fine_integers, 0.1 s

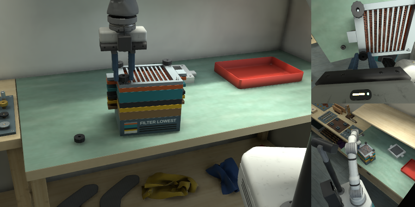R 271 509 976, 0 -1 -100, 22 -98 1, 27. Camera -539 426 1302, 90 0 -45, 1 -100 3
27070,50926,97610,31164,3405,-79,2665

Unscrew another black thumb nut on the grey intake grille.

27059,50902,97569,29339,11254,-73,1778
